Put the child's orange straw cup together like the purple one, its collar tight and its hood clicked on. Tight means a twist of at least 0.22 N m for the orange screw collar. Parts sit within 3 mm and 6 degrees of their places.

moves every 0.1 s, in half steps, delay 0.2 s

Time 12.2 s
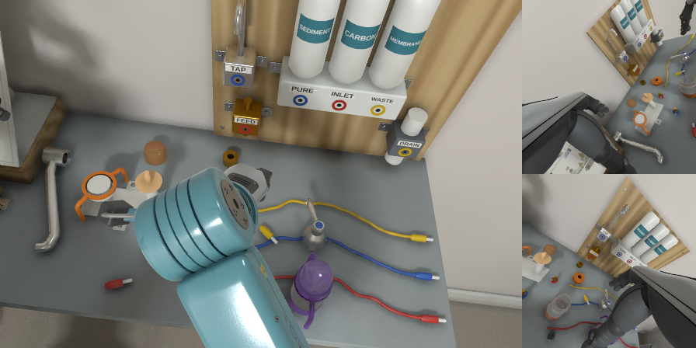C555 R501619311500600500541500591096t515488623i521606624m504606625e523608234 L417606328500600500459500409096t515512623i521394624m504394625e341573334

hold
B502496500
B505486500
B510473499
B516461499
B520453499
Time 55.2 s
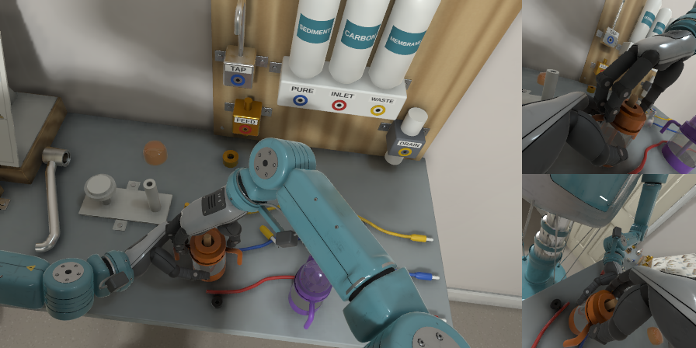C555 R491659322500600500405500468063t515508624i521586626m504585625e541603270 L490672323590542493492500400051t515487624i521421625m504421626e373643305

R500500500501386498500
R502498501501402498500t501504500i500497500m500496500
R500500500501444498500t501510500i500491500m500490500e458484524
Rt500512500i500489500m500488500
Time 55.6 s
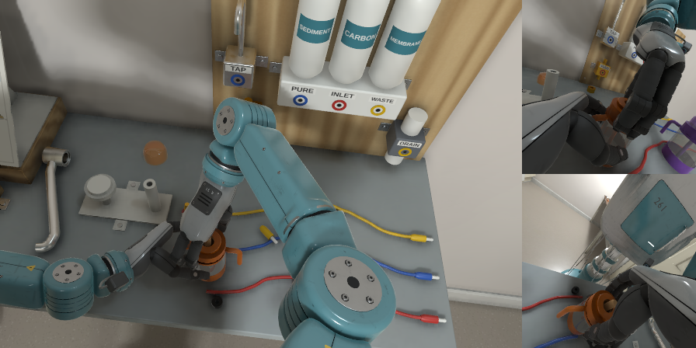C555 R491658322499600500456499410061t515508624i521585626m504585625e523600282 L490672323590542493492500400051t515487624i521421625m504421626e373643305

Rt500498500i500490500m500495500
R500502500501500498500t500509499i499496499m500498499
Rt501524496i499490498m500495498
Rt502537492i499483496m500492497
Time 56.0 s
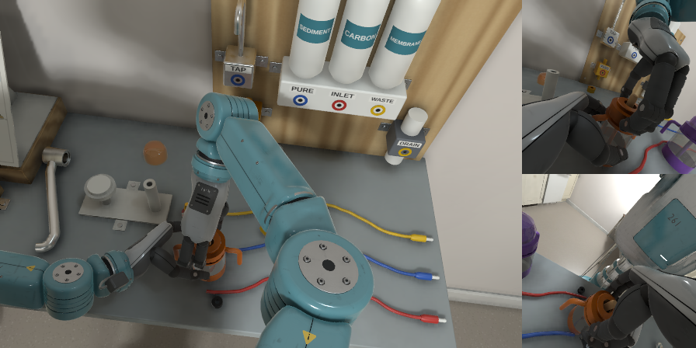C555 R491658322500600500463500407054t516509625i521578626m504578625e522599283 L490672323590542493492500400051t516487624i521421625m504421626e373643305

Ri499481496m500490497
R500500500t502535492i499478495m501487497
R500500500500516500500
R500500500500558500500
R500502500500594500500
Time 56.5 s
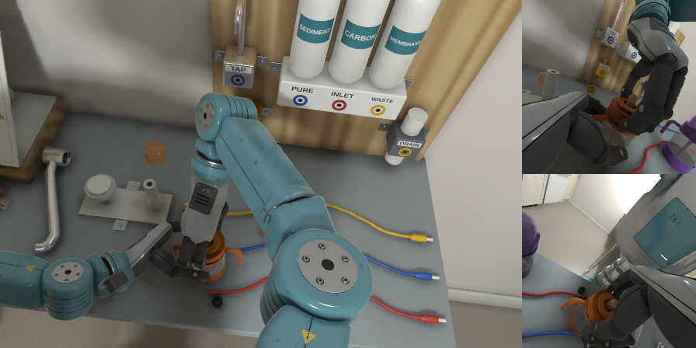C555 R491658322500600500462500407051t516512624i521579625m504578625e522599283 L490672323590542493492500400051t515487624i521421625m504421626e373643305

R503502499499610502500e589518441
R502500501499612502500
R500500500499612502500
R500500500500612500500 Lt502465491m501512497
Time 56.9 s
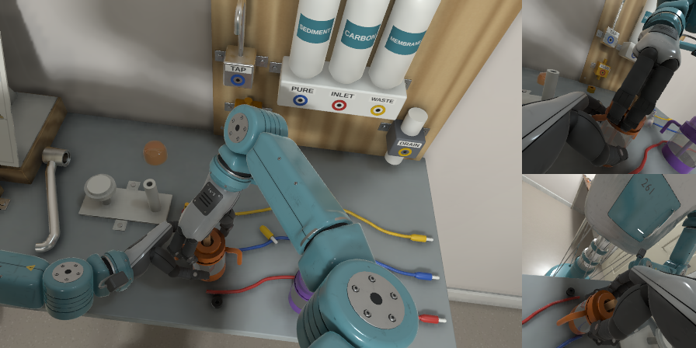C555 R491659322501600500413501450051t515512624i521578625m504578625e539602272 L490672323590542493492500400051t515487624i521421625m504421626e373643305

R501500498502610501500e567498427
R500502500502606501500
R500500500501600503500e535510446
R499500497499596502500e513548449
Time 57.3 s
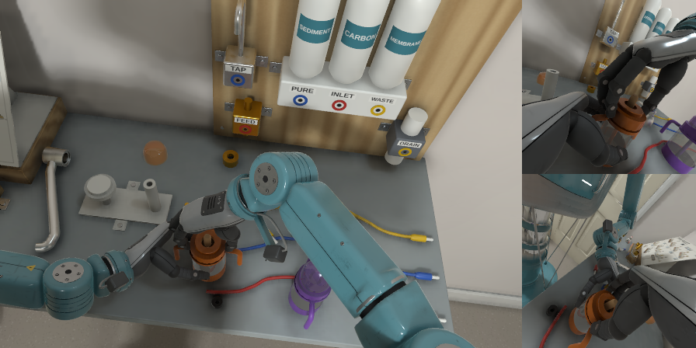C555 R491659322501600500404501528051t515512624i521578625m504578625e553603257 L490672323590542493492500400051t515487624i521421625m505421626e373643305

R499502497499598502500e491576457
R500502500500604500500
R502502501500608500500
R500502500500612500500
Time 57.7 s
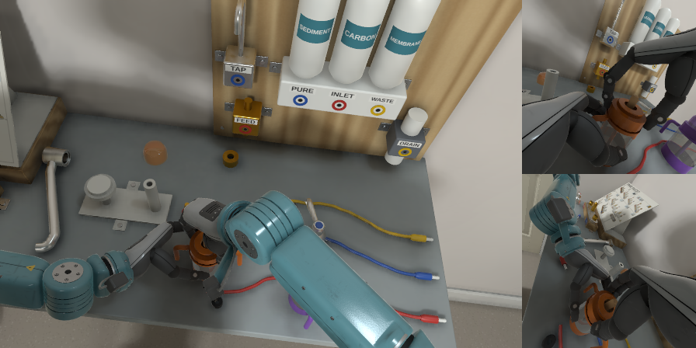C555 R491659322500600500446500584051t514512624i521578625m504578625e552615249 L490672323590542493492500400051t514487624i522422625m505421626e373644305

R500500500500592500500
R500500500500564500500
R500500500499546497500t505535492
R501500498499540497500 Lt504466492i498521496
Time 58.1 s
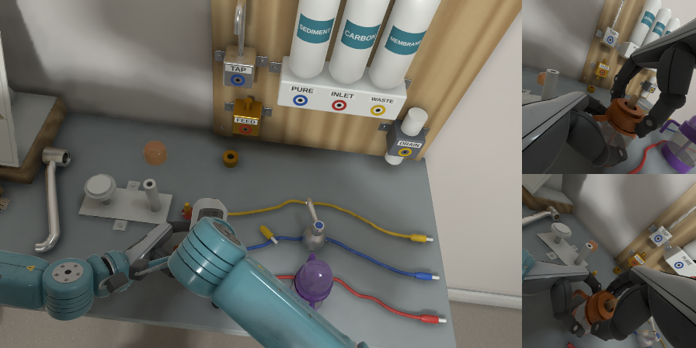C555 R491659322499600501513500599051t514512624i521578625m504578625e544623252 L490672323590542493492500400051t514487624i522422625m505421626e373644306

R499500497498538499500
R498500499498538499500
R498500499498538499500
R498500499498538499500t507535491m500487497
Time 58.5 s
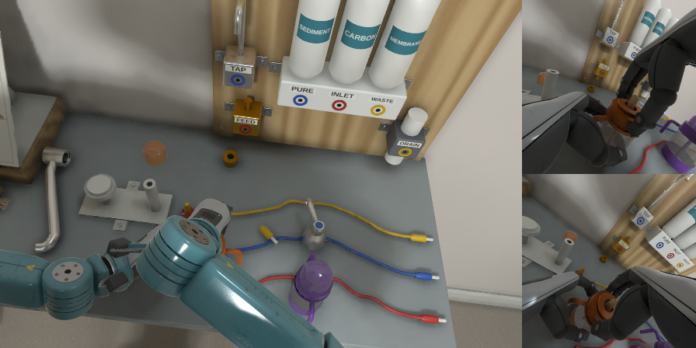C555 R491659322499600501541500591051t513512624i521578625m504579625e537627256 L490672323590542493492500400051t514487624i521422625m505421626e373644306

R501500498498532499500
R501500498498524499500 Lt506465492
R501500498498518499500t511535492
R500500500500494500500 L500500500500500500500
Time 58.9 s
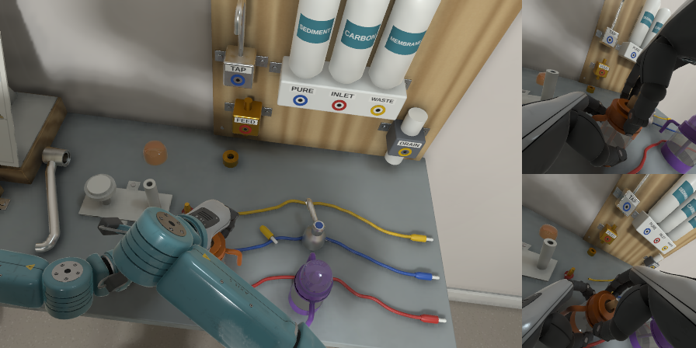C555 R491659323500600501561500580051t510513624i522578625m504580625e532629259 L490672323590542492491500400051t514487624i521422626m505420626e373643306

Rt513534492
hold
hold
hold
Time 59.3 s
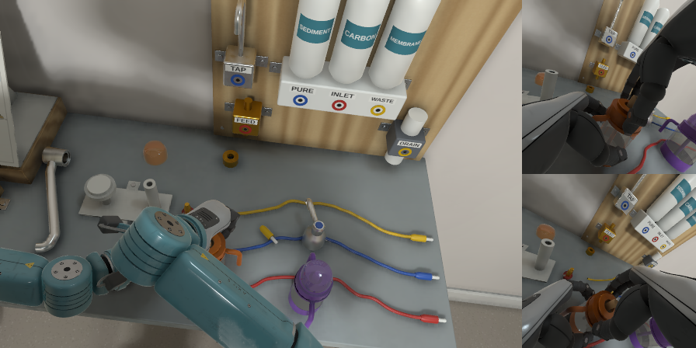C555 R491659322500600501559499581051t513513624i522578625m504579625e533629258 L490672323590542491490500400051t514487624i521421626m505420626e373643306

Rt506520497i499488498m500492498
R500500500500502500500t501502500i500499500m500499500
Rt500499500i500501500m500501500
Rt501499500i500502500m500502500
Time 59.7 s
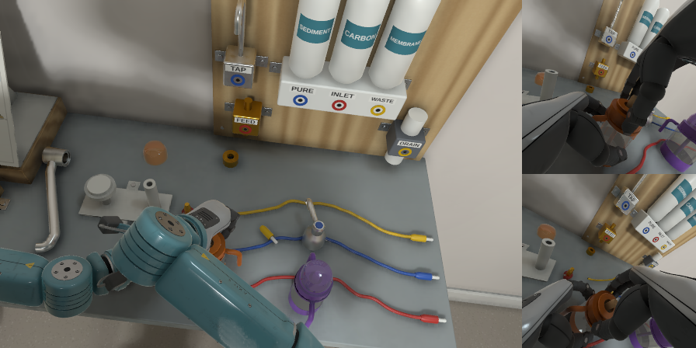C555 R491659322500600501559499581052t513512624i523578625m504579625e533629258 L490672323590542491490500400051t514487624i521421626m505420626e373643306

Rt501499500i499502500m500502500
R500496500t501498500i499502500m500502500
R500476500t501493500i499507500m500507500
R500452500500498500500t501490500i499514500m500512500 Lt503473495i500516497m500509498
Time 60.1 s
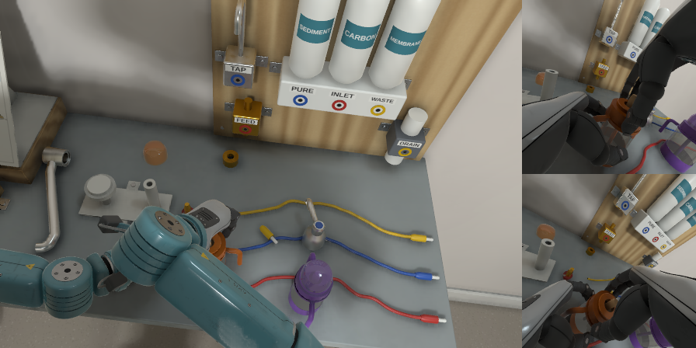C555 R491659323500600501560499580056t513510624i523582625m504582625e532629258 L490672323590542492491500400051t516487624i520421626m505421626e373643306

R504442499500482500500t501492500m500509500 Lt501491499i500506499m500503499
R515444499500464500500t501496500i499504500m500504500 Lt499501500i500499500m500499500
R542452499500444500500 Lt499501500i500499500m500499500
R572462499498428499500i500498500e598448434 Lt499501500i500498500m500498500
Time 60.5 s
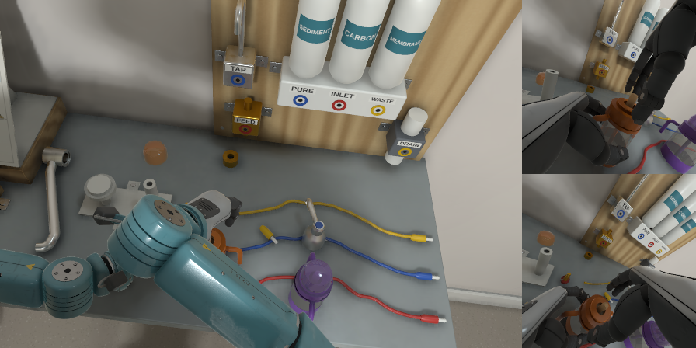C555 R491649323500600501552499585078t514501624i521595626m504593625e536625260 L490672323590542492491500400053t517488624i521420625m505420625e373643306

R600476498498420499500e607440407 Lt500501500i500498500m500498500
R615486496500418500500t500501500i500499500 L496498501t500505500i500495500m500495500
R619494498500418500500 L476490502t500509500i500490500m500490500
R614496498500420500500 L454478506t500502500i500497500m500497500
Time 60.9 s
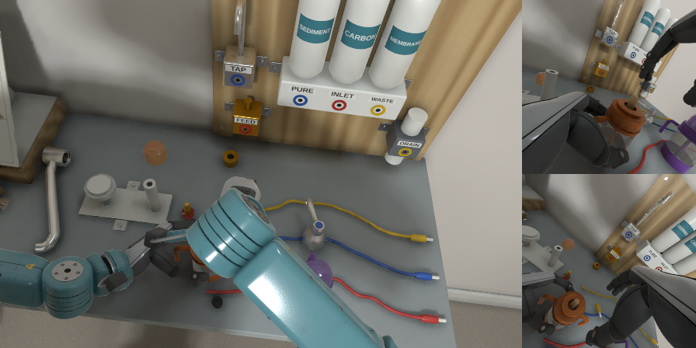C555 R508642322500600499503501600077t515501624i521593626m504593626e556613243 L490672323590542492491500400058t515491624i521418625m505418626e373643306

R595496500500424500500 L439470505t500498500i500501500m500501500
R571496501500428500500 L439464507501502503500t500496500e439466518
R540496499502442501500 L457446515506508513500e459448547
R517496499502462501500 L480428527513516525500e483426576
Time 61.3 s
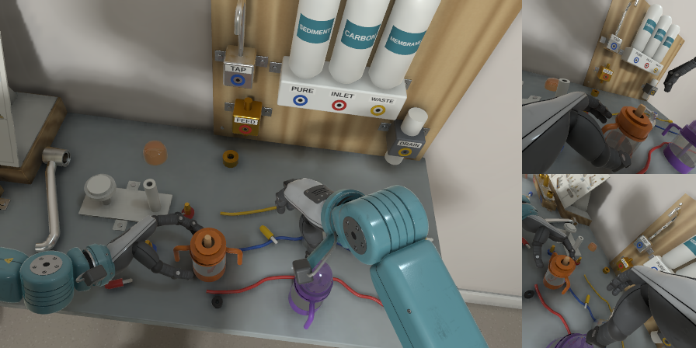C555 R530641322500600500449501586076t515501624i521592626m504593626e562606235 L480667324590542492491500400065t516494624i521414626m505414626e361639308

R504498499500480500500 L487422552519526538500
L481428582525532546500
L470450608526532549500
L466472621522530547500t500499500
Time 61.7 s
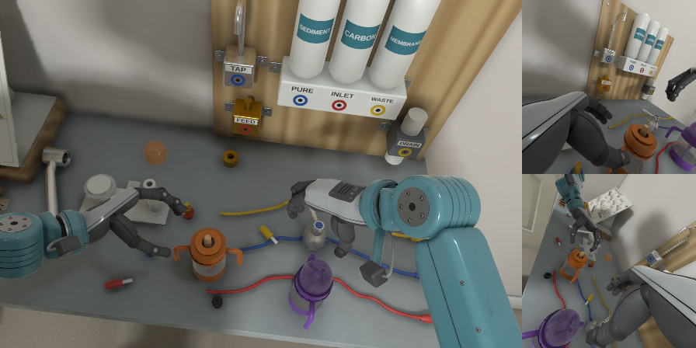C555 R534641322500600501429499571076t515501624i521592626m504593626e562605237 L474653332578561486477508403063t516493624i521414626m505414626e359618326

L466492626521528545500e508386545
L467506624522528541500e524404535
L468526620521528543500
L470542614523528546500
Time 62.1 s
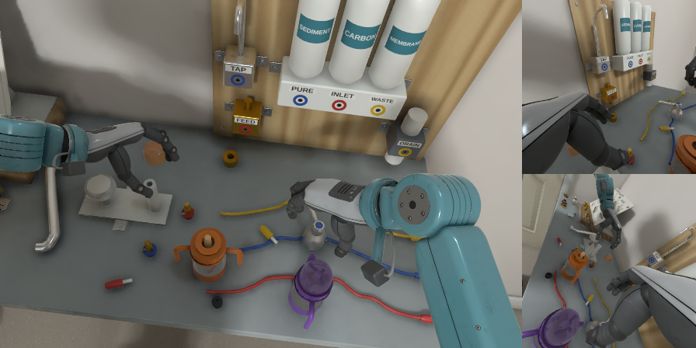C555 R533640322500600500429500571076t515501624i521592626m504593626e562605237 L466650357550586485453512412063t516492624i521414626m505414626e360595336

L475558599525530546500
L481572580525532546500
L490568549521526539500
L497552520514516526500
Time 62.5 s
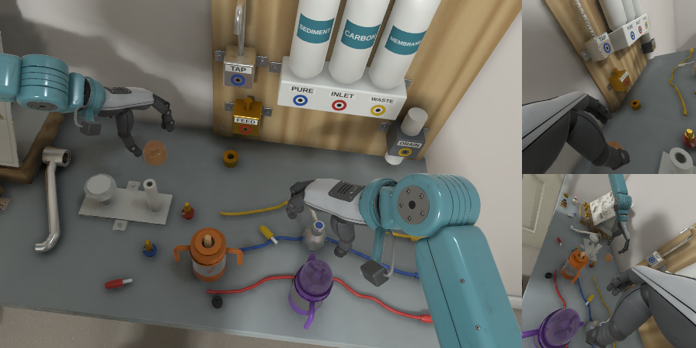C555 R533641322500600500429500571076t515501624i521592626m504593626e562605237 L459660380517598493433507426062t516492624i521414626m505414626e374587340

L499530504
L498512499503502503500e510498501
Le504494501
hold
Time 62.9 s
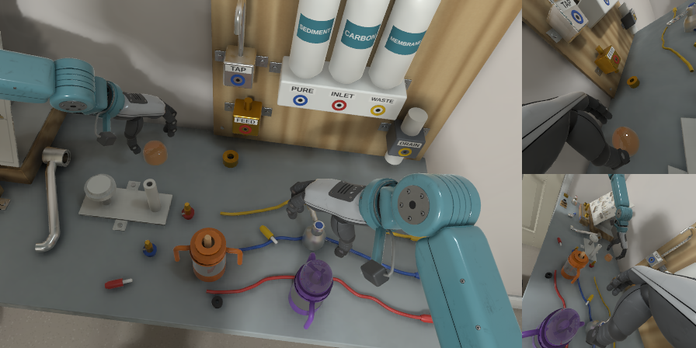C555 R533641322500600500429500571076t515501624i521592626m504593626e562605237 L458669385501600500425501434062t516492624i521414626m505414626e381588341

hold
L500522500
L498544499
L498550499
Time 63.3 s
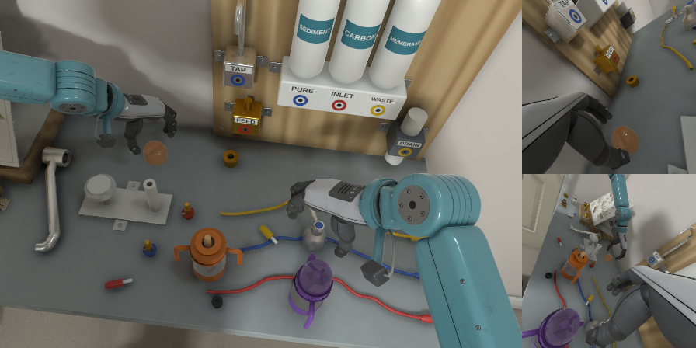C555 R533641322500600500429500571076t515501624i521592626m504593626e562605237 L458670385501600501425502434062t516492624i521414626m505414626e381589341

L500540500t500497500i501502500m499503500
L502522501500500500500t500492500i501507500m499509500
Lt500488500i500511500m500512500
Lt500489500i500512500m500513500
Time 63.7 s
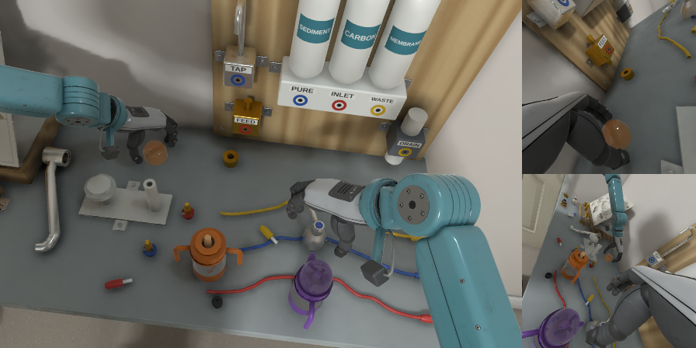C555 R533641322500600500429500571076t515501624i521592626m504593626e562605237 L458679385501600501425501434059t516490624i521416626m504416626e383594340

Lt500490500i500512500m500506500
L498502499t500488498i500508498m500504498
Lt502472493i499515496m500507497
Lt504460487i499523493m501511496
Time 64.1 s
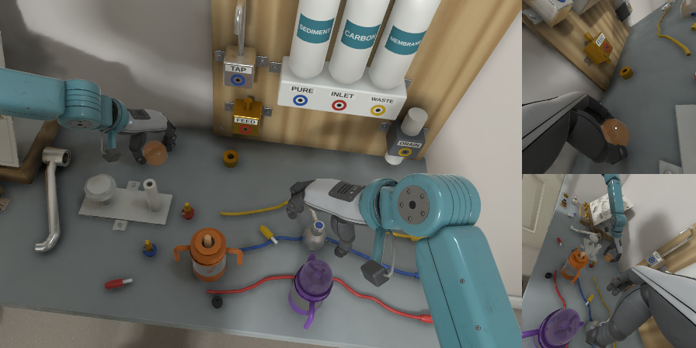C555 R533641322500600500429500571076t515501624i521592626m504593626e562605237 L458679385501600501425501434045t515485625i522425626m504426626e383594340

L500496500m501512496
L502474501t503461486i499527492m501516495
L503446497500502500500i498527492
L514422477500506500500t502468490i498522494m501514496e481448506
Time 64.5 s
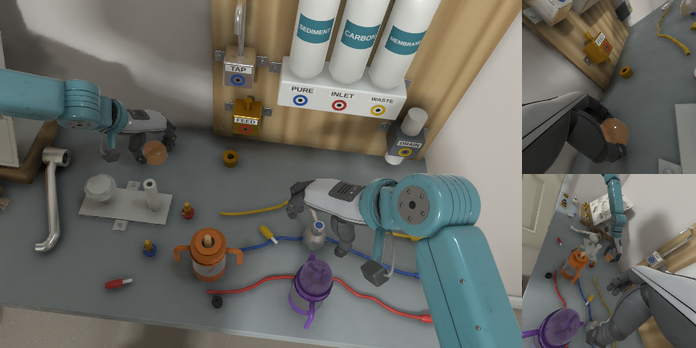C555 R533641322500600500429500571076t515501624i521592626m504593626e562605237 L457679385501600501425501434042t516482624i522425625m504425625e383593340

L527412452499510502500t502472493i498519496m501512497e484440505
L539414429499512502500t503470492i498520495e491446503
L546422414500510500500t503466490i498523494m500514496e499456502
Re502494501 L551430403498510499500t504462488i498525493m500515496e512462502
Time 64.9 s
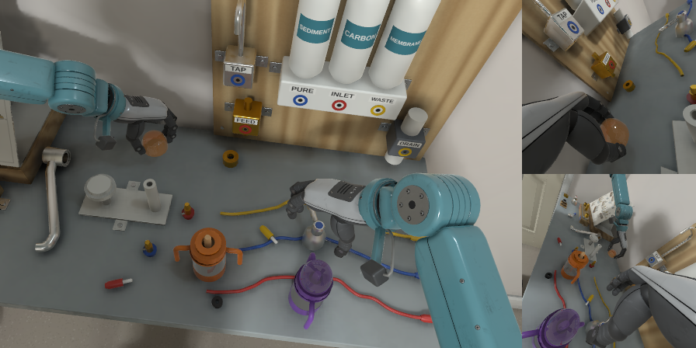C555 R533641322500600500429500571076t515501624i521592626m504593626e562605237 L461662378501600501422501438042t515482624i522425625m504425626e379583341

L555438398497510501500t503460486i499527492m501515495e525466500
L558446395499510502500e536470499
L559454393500508500500e547478499
L559462393498508499500e554480497
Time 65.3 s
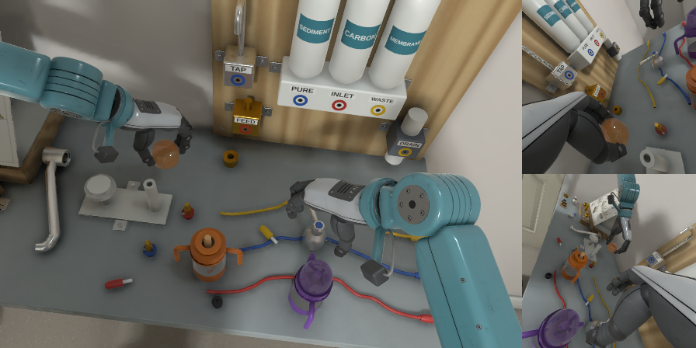C555 R533640322500600500429500571076t515501624i521592626m504593626e562604237 L472648357500600500417501444042t516482624i522425625m504426626e384575341

L559470393498510499500e566482493
L556484396500512500500
L551500405499512502500
L535524434497510501500
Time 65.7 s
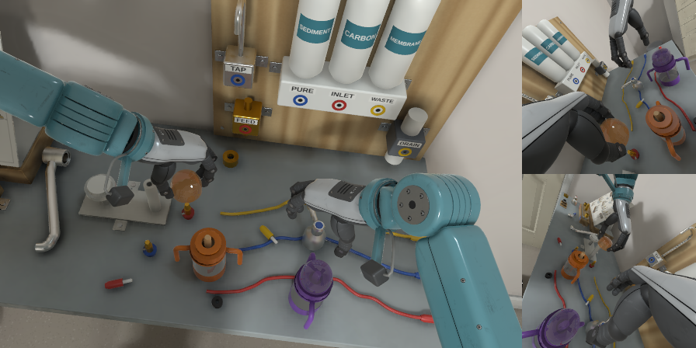C555 R533640322500600500429500571076t515501624i521592626m504593626e562604237 L485641335501600500414501449042t516482624i523425625m504426626e397572340

L520542465498510499500
L507550485
L501544496
R500500500 L501526498
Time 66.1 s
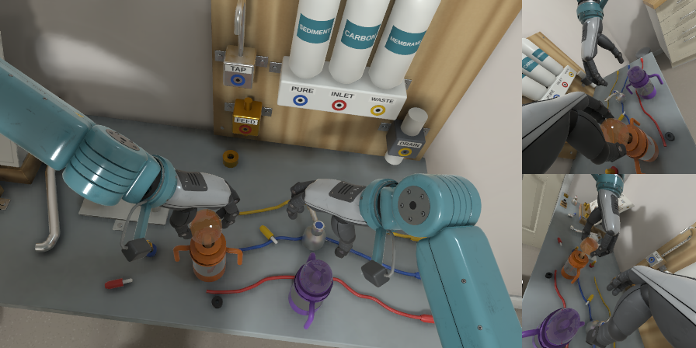C555 R533641322500600500429500571076t515501624i521592626m504593626e562604237 L491646323500600500410500456042t516482624i523425625m504426626e404577339

L500510500
Le504494499
hold
hold
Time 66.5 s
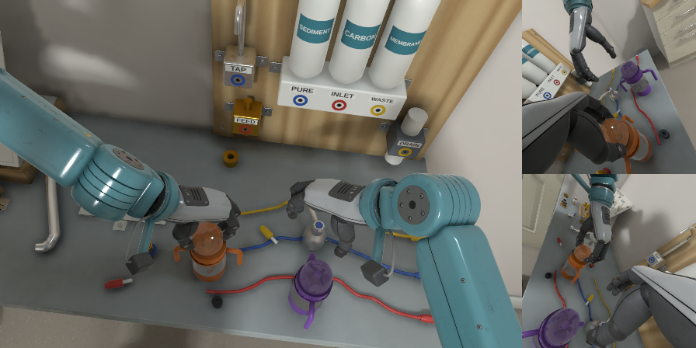C555 R533641322500600500429500571076t515501624i521592626m504593626e562605237 L491651322500600500410500456042t516482624i523425625m504426626e404580339

hold
L500504500
L499514502
L499520502
